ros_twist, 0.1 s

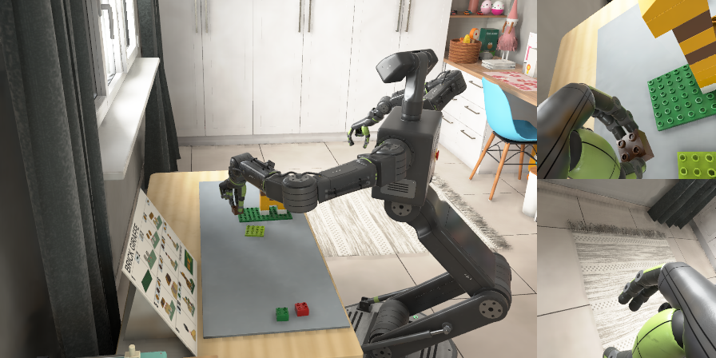R 301 -556 90, 0 2 -100, 97 -24 0, 50, tips 15 14 124, 24 79 125, 6 79 126, -10 40 66, -21 39 60. L 529 229 90, -2 -1 -100, -72 70 1, 26, tips 15 -26 124, 24 -66 125, 6 -67 125, -10 -43 56, -22 -42 51. Base. Camera -180 1697 911, 34 -85 -40, -92 -38 1

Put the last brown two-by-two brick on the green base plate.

right_twist: {linear: {x: 0.000, y: 0.000, z: 0.000}, angular: {x: 0.00, y: 0.00, z: 0.00}}
right_gripper: {position: 0.049}
right_thumb: {thumb_x: 0.000, thumb_y: 0.000, thumb_z: 0.000}
right_index: {index_x: 0.000, index_y: 0.000, index_z: 0.000}
right_middle: {middle_x: 0.000, middle_y: 0.000, middle_z: 0.000}
right_ring: {ring_x: 0.000, ring_y: 0.000, ring_z: 0.000}
right_little: {little_x: 0.000, little_y: 0.000, little_z: 0.000}
left_twist: {linear: {x: 0.041, y: -0.184, z: -0.054}, angular: {x: -0.04, y: -0.02, z: -0.66}}
left_gripper: {position: 0.011}
left_thumb: {thumb_x: 0.000, thumb_y: 0.000, thumb_z: 0.000}
left_index: {index_x: 0.000, index_y: 0.000, index_z: 0.000}
left_middle: {middle_x: 0.000, middle_y: 0.000, middle_z: 0.000}
left_ring: {ring_x: 0.000, ring_y: 0.000, ring_z: 0.000}
left_little: {little_x: 0.000, little_y: 0.000, little_z: 0.000}
cmd_vel: {linear: {x: 0.000, y: 0.000}, angular: {z: 0.00}}
